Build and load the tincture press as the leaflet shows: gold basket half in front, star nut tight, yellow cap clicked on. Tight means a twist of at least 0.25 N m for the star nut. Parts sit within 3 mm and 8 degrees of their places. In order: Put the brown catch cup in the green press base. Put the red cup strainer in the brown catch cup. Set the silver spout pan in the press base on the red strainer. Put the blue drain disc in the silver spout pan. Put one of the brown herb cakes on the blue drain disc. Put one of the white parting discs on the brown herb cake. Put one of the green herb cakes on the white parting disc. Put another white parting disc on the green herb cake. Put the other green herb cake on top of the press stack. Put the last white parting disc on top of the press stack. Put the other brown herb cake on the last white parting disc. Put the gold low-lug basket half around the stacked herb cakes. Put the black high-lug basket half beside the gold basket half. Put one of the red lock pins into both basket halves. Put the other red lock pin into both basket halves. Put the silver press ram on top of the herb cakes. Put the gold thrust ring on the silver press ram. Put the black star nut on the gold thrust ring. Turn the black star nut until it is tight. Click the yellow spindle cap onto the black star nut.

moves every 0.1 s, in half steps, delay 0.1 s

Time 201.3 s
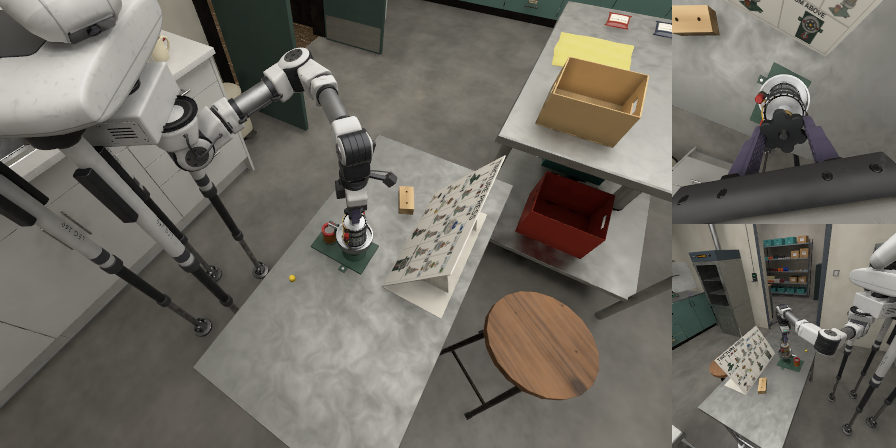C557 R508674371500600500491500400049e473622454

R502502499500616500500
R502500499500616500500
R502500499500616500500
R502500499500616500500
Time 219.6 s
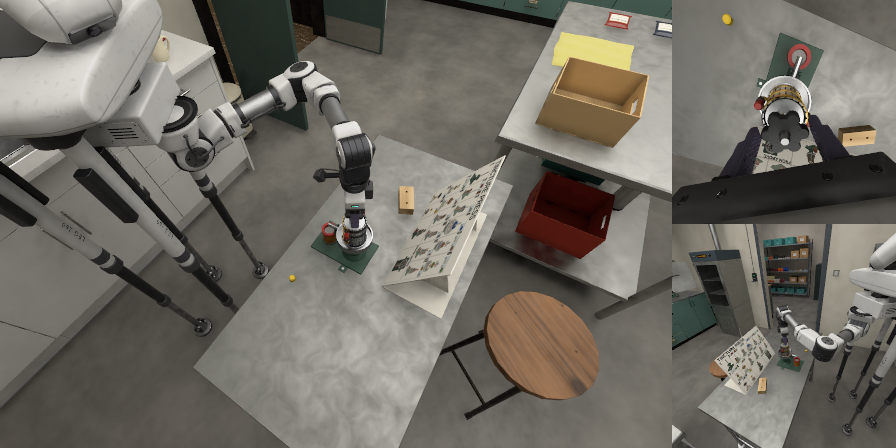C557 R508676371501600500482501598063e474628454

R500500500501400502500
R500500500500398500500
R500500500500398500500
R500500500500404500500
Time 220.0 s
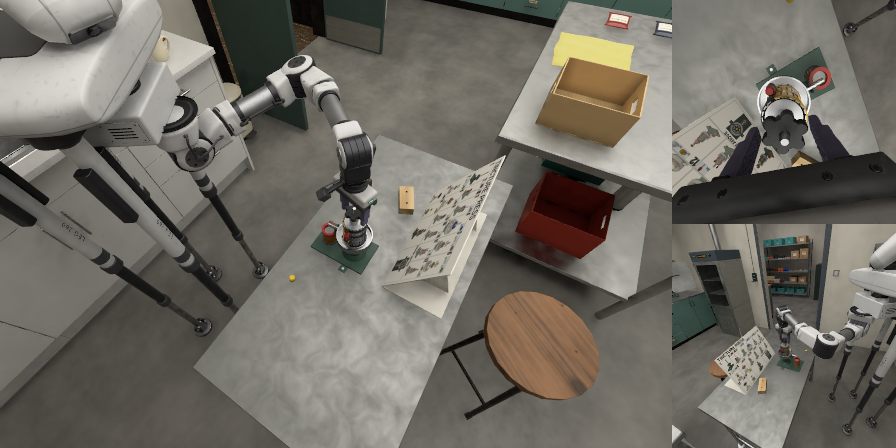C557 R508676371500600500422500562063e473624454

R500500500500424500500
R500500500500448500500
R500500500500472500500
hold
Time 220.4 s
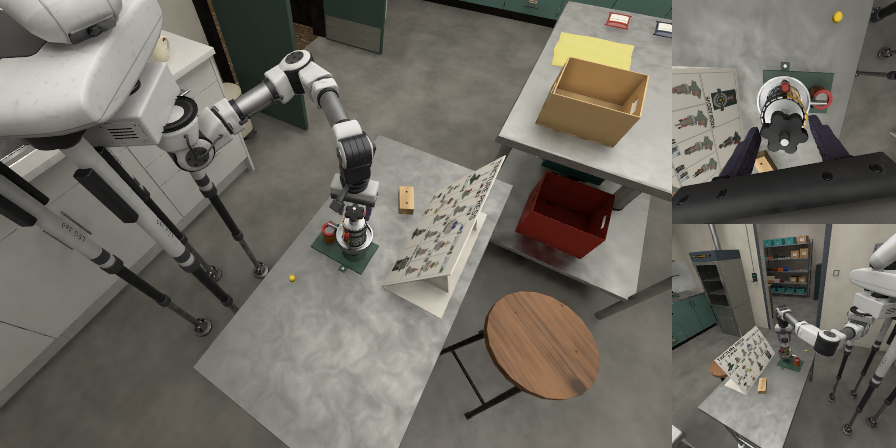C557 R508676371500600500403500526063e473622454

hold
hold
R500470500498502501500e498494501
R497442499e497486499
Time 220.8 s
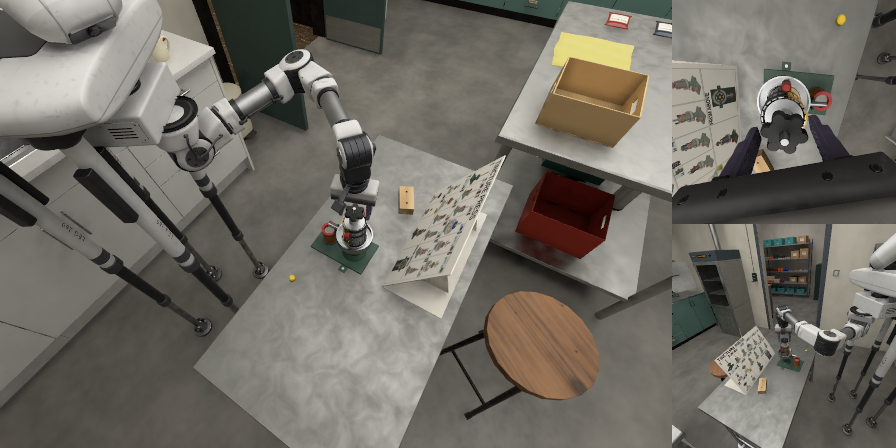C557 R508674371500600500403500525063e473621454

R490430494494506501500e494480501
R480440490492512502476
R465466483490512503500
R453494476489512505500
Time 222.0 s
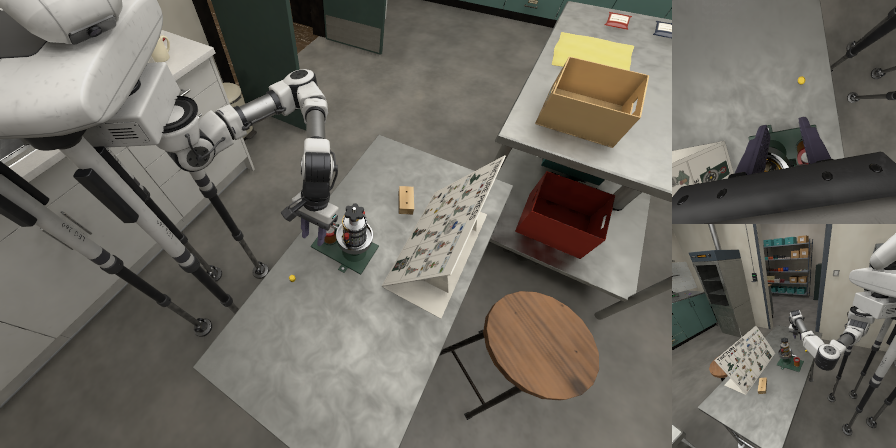C557 R476688355484595475417501556039e472642459

R440588472486520511500
R440590472486520511500
R443590474486520511500
R447588477486520513500
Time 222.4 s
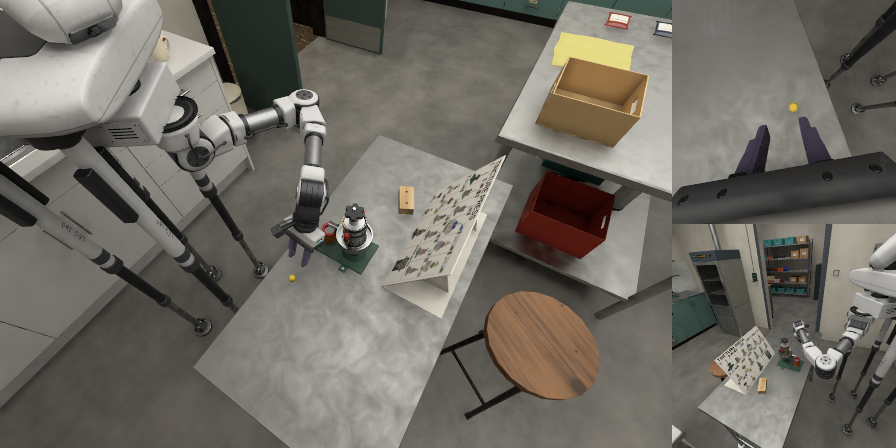C557 R463707349472591468426501567039e470657458

R461574483489516510500
R475556490493512508500
R489532496495506504500
hold
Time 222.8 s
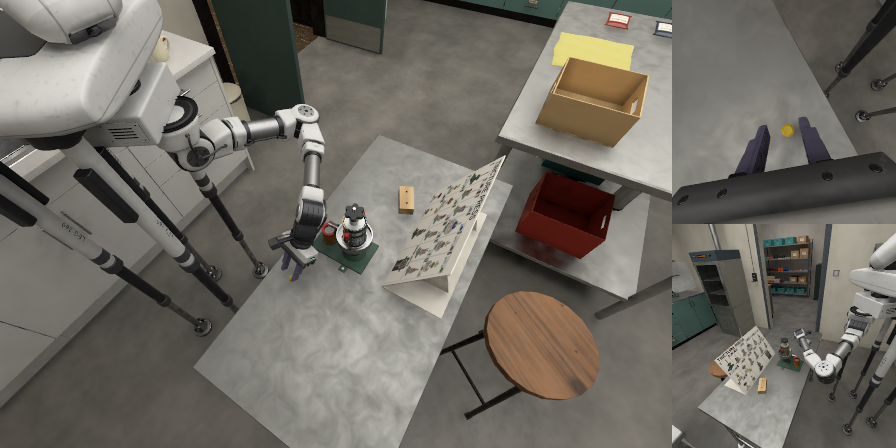C557 R457719347463587466432500574039e468667457

hold
hold
hold
R500520500
R500540500e492522497
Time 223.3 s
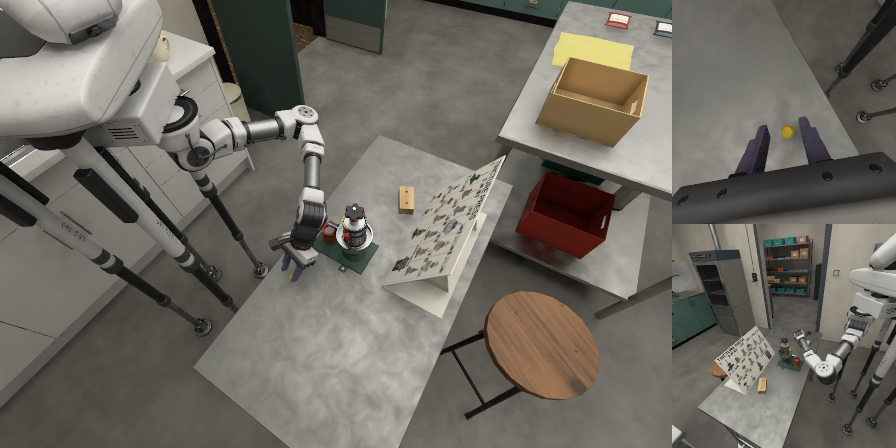C557 R457720347464587466432501574039e468667457

R500546500e491526495
R500538500e494518496
R500522500e496510497
hold
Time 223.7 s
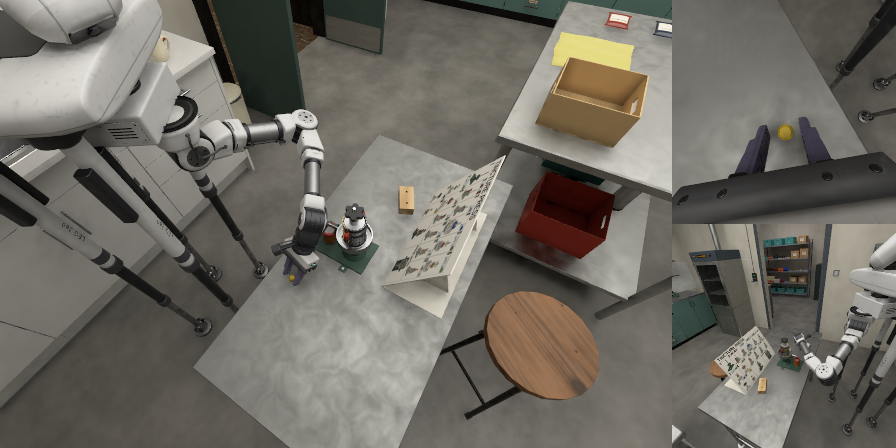C557 R457728346463587466432500574039e467672456

R500500500
R498500501500502500471
hold
R500500500
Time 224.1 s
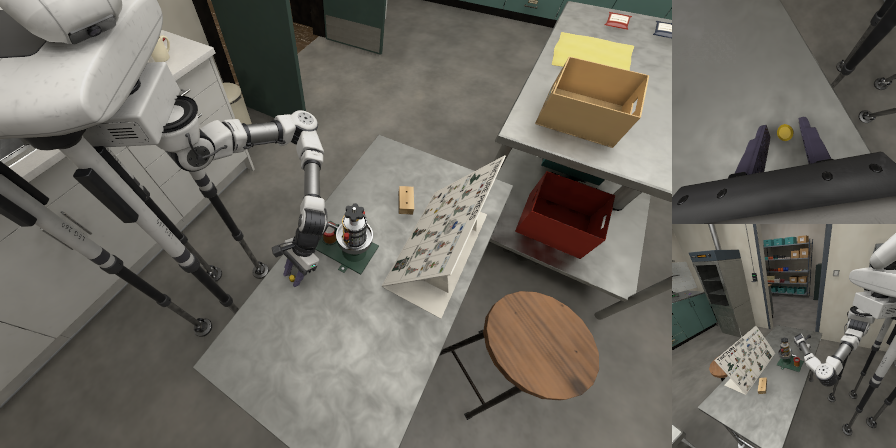C557 R457729347463587466433501574039e467672456

hold
hold
hold
hold
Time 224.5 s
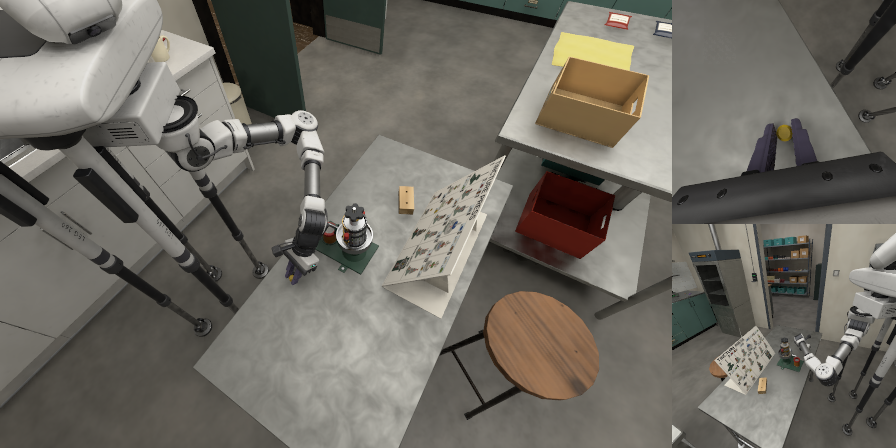C557 R457729346463587466433501574019e467672456

hold
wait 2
R501480502500496500500
R505456506500492500500
R517434516500482500500
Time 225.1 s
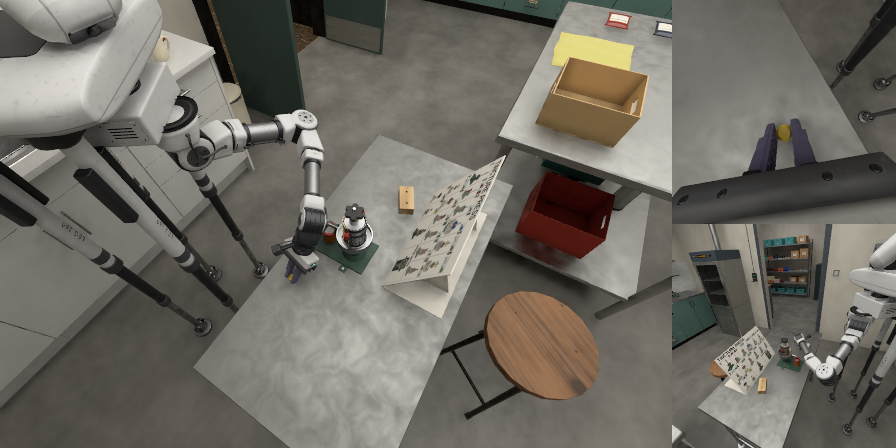C557 R457724347464587465431501572019e467670457

R526422527500474500500
R535414536500468500500
R539412539500466500500e467462551
R542412542500464500500e465466546
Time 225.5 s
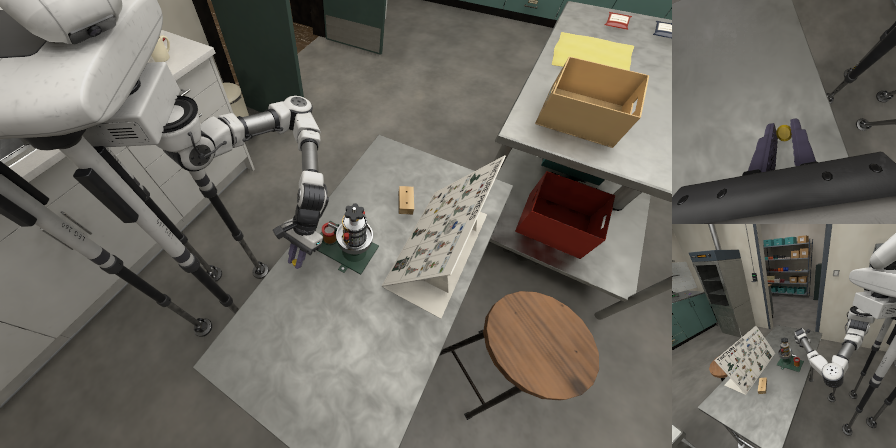C557 R464707354473587458417501556019e462661467

R545414543500464500500
R547414542501464502500
R549416541501466502500
R553416541500466500500
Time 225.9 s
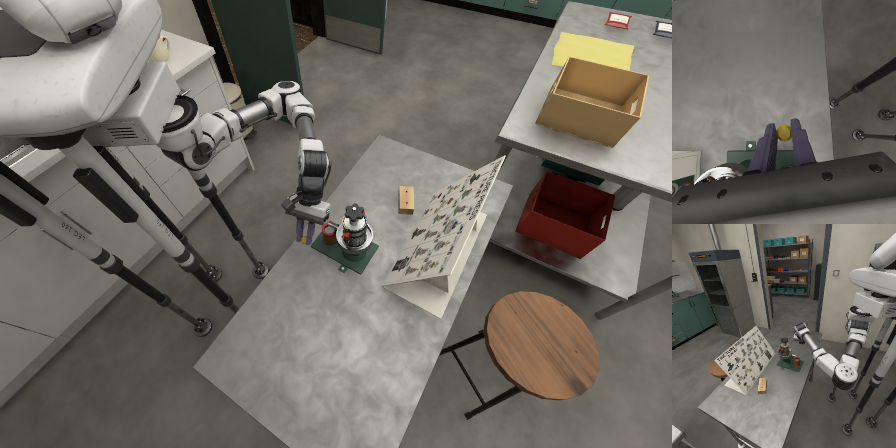C557 R474689363484587453406500533019e455653475

R556418542500464500500
R559418540500464500500
R561422539500466500500
R568426534500466500500
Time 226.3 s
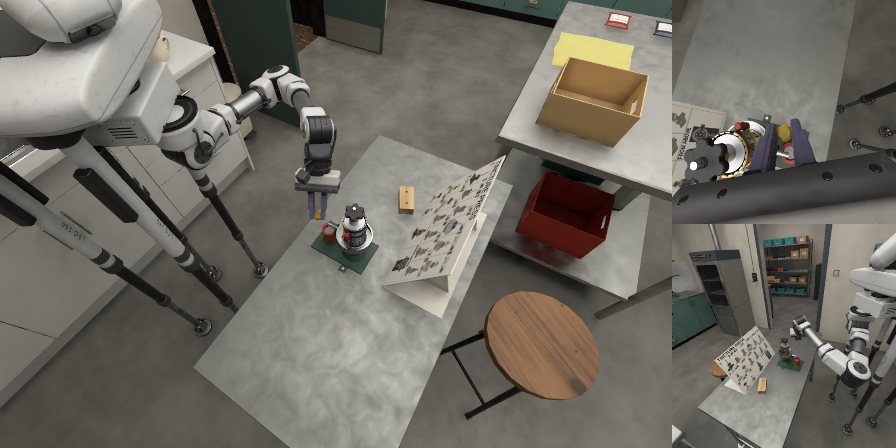C557 R486672371496587450400500508019e451643480

R572432530500466500500
R571446519499470498500
R567464510499474498500
R558486496500478500500
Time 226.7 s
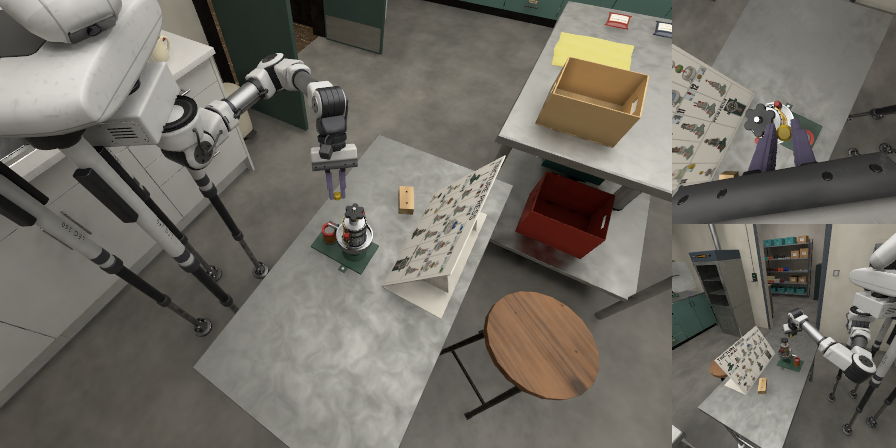C557 R500661376507587450401500486019e451635479

R548502490500484500500
R529506491500490500500
R512502497
hold
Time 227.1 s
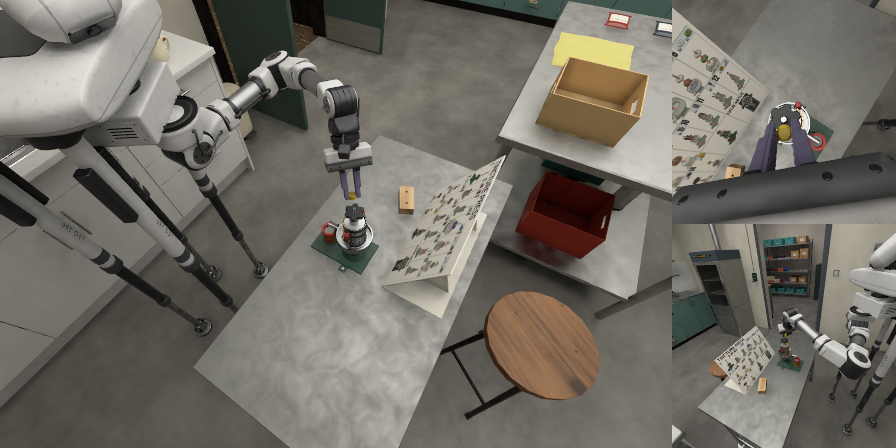C557 R507661374511587451402500478018e454633477

hold
hold
R502504486
R505508473
R507514474
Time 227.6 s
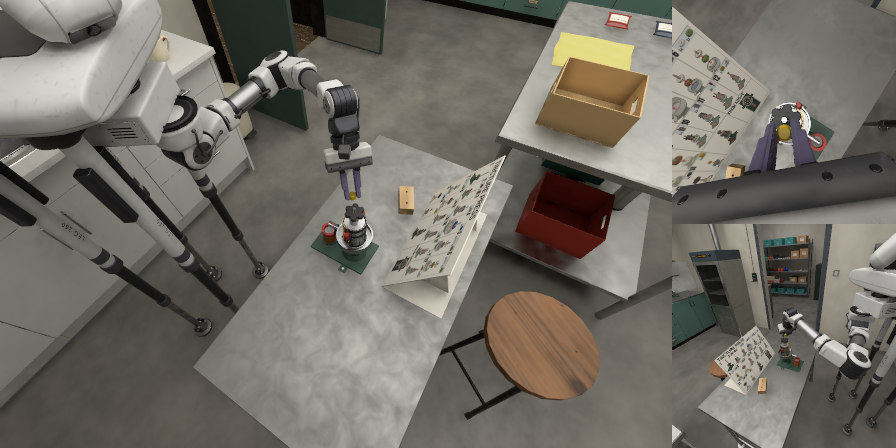C557 R507661372511587451402500478018e456633475

R506518484
R501520493499500498500
R499522498
R501524502
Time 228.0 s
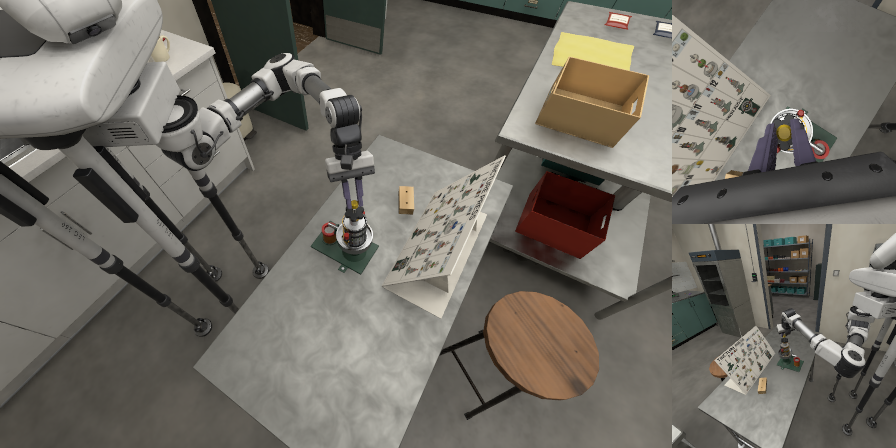C557 R508665369511587451402501478018e457634474

R500522500
R500518500
R500514500
R500512500
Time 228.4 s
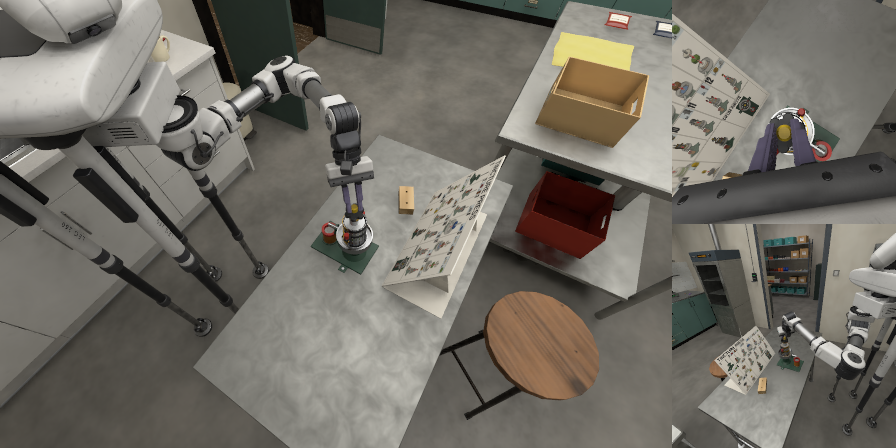C557 R508669369512586451402501478018e457636475

R500514500
R500514500
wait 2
R500506500
R500498500
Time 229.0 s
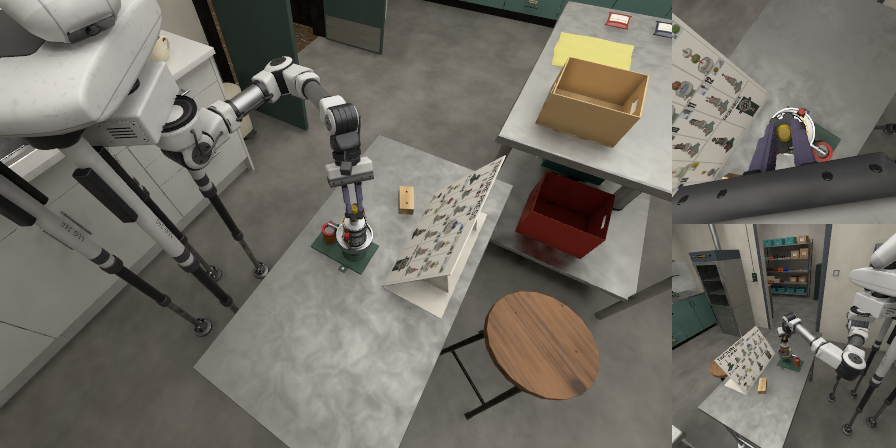C557 R508669369512586450402501478018e457637475

R500496500
hold
hold
R500498500
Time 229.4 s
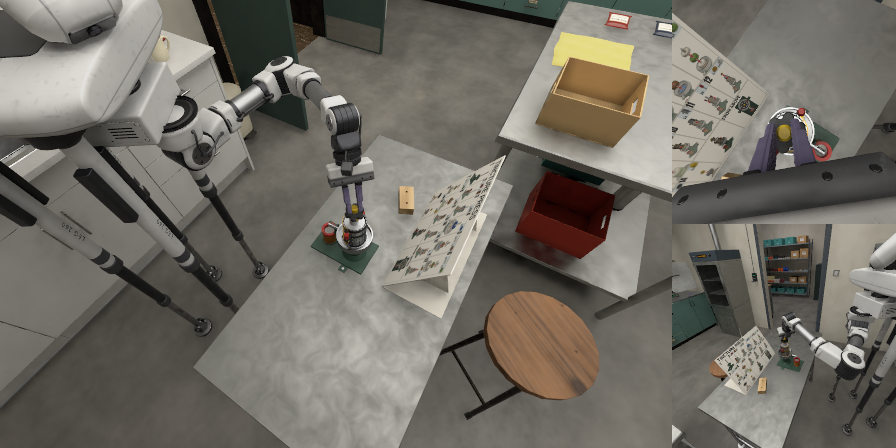C557 R508669369511587451402500478018e457636475

R500500500500500500515
R500500500500500500510
hold
hold
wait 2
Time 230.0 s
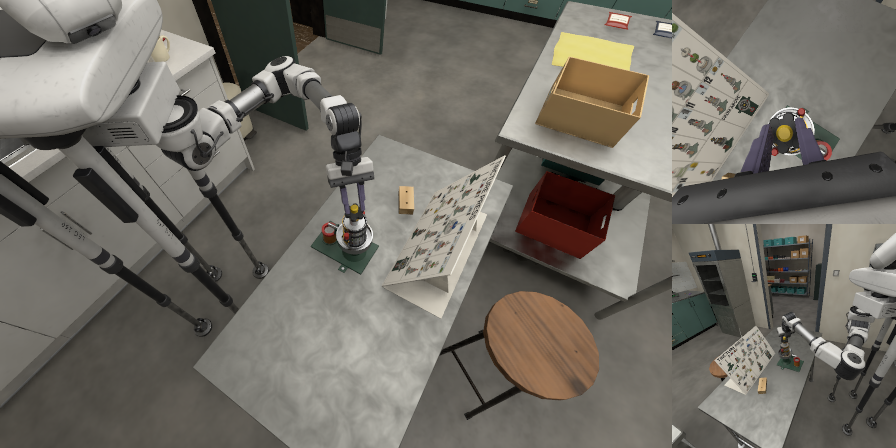C557 R508669369511587451402500478028e457636475

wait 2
R500480500
R496458502500500500540
R486448509500500500540
R473450518500500500540
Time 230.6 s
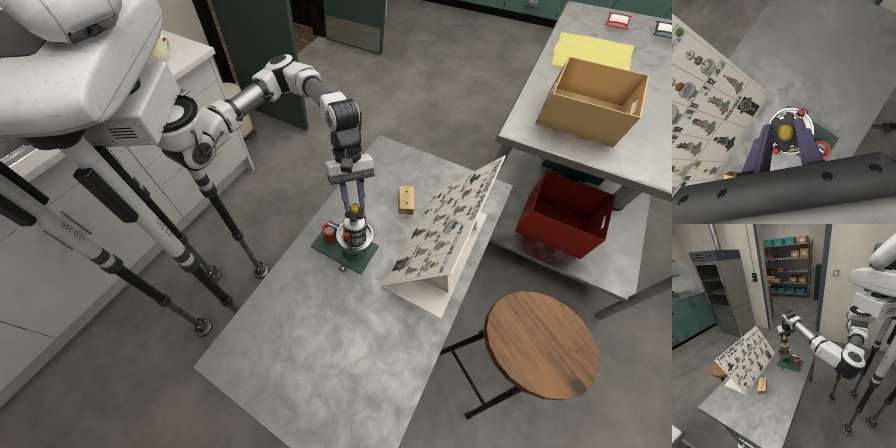C557 R508664370511587451402500478028e456633475

R452452530500500500540
R437452539500500500540
R427458546500500500529
R423464548
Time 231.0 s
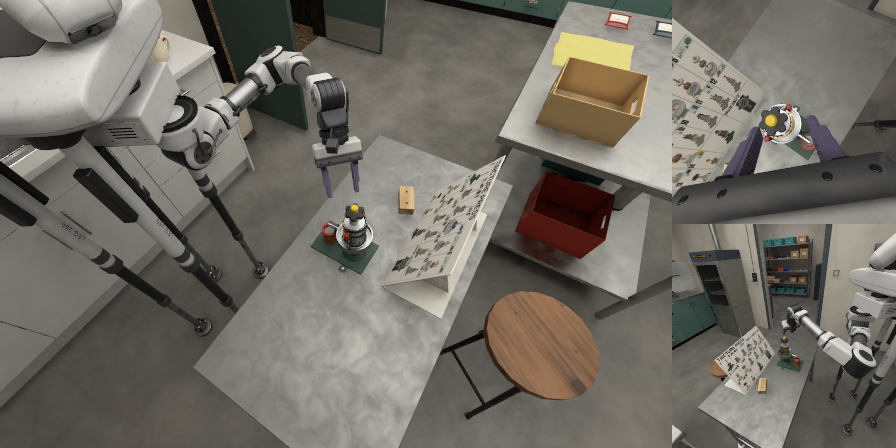C557 R498654376512586451402501478073e447630482

R427478546
R435490540
R452506530501502502500
R471516518
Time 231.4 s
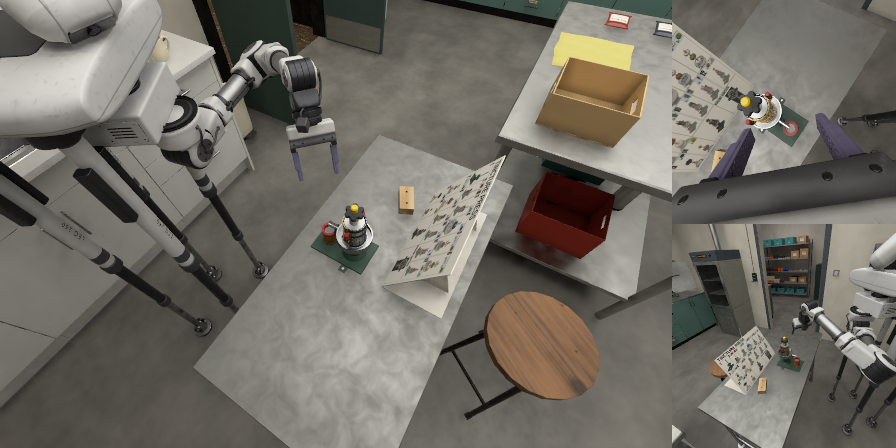C557 R483649385512586451402501478080e434632488

R488514508
hold
hold
hold
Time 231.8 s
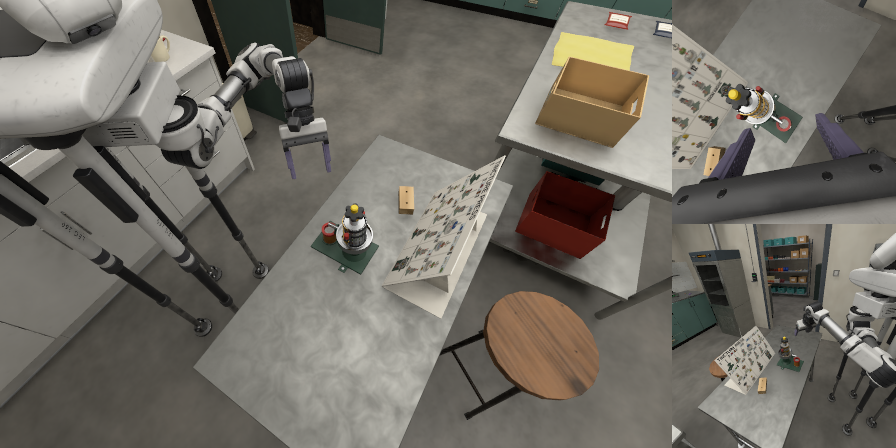C557 R481652387511587451402501479080e433633489

hold
hold
hold
hold
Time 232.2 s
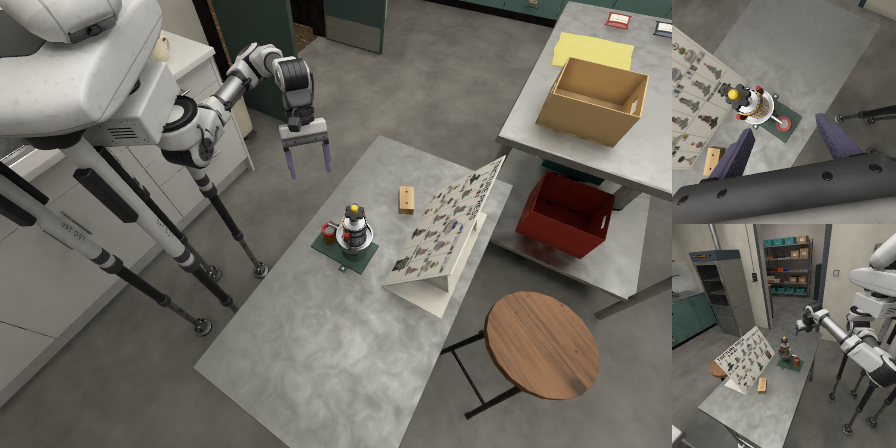C557 R481652387511587451402501479080e433633489

hold
hold
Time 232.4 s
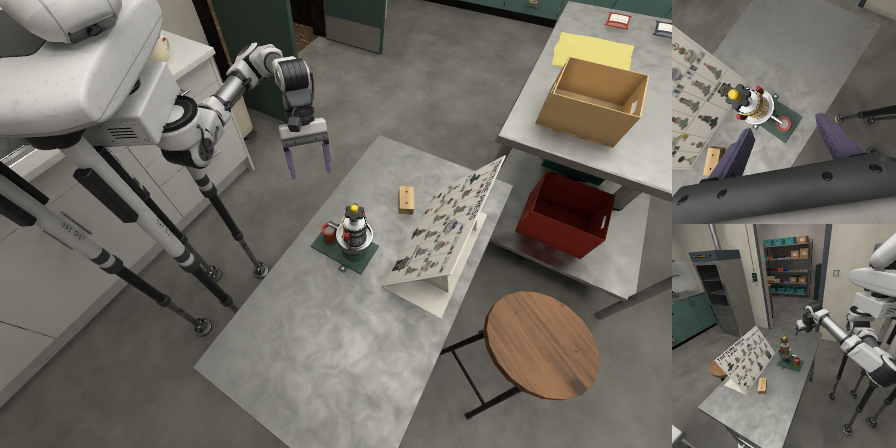C557 R481652387511587451402501479080e433633489

hold
hold
hold
hold
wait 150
done
